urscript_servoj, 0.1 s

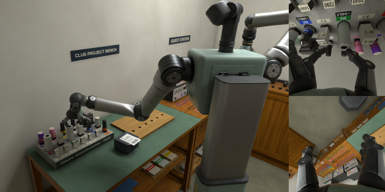R joints -9 137 24 121 -69 44 54, 416 -338 500, 0 0 -100, 0 100 0, 126, tips 0 -75 145, 23 74 147, 0 74 147, -23 74 147. L joints 27 13 80 92 7 -91 -149, 351 750 170, 44 24 -87, -50 87 -1, 48, tips 0 34 145, 23 -102 129, 0 -32 146, -23 -101 131. Torso joints 871. Base. Camera -843 501 845, 91 -14 -38, -14 -99 4
servoj([-0.1548, 2.3989, 0.4127, 2.1067, -1.1980, 0.7625, 0.9344]) # right
rq_move(0) # right
set_thumb([0.000, -0.075, 0.145]) # right
set_index([0.023, 0.074, 0.147]) # right
set_middle([0.000, 0.074, 0.147]) # right
set_ring([-0.023, 0.074, 0.147]) # right
servoj([0.4656, 0.2262, 1.3900, 1.6062, 0.1185, -1.5889, -2.6074]) # left
rq_move(157) # left
set_thumb([0.000, 0.034, 0.145]) # left
set_index([0.023, -0.102, 0.129]) # left
set_middle([0.000, -0.032, 0.146]) # left
set_ring([-0.023, -0.101, 0.131]) # left
set_torso([0.871])
set_base([0.000, 0.000, 0.0000])

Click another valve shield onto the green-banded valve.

servoj([-0.1577, 2.4012, 0.4149, 2.1051, -1.1967, 0.7633, 0.9360]) # right
servoj([0.4664, 0.2100, 1.3994, 1.5950, 0.1124, -1.5634, -2.6108]) # left
rq_move(156) # left
set_middle([0.000, -0.033, 0.146]) # left
set_ring([-0.023, -0.103, 0.129]) # left
set_base([0.000, 0.000, 0.0005])
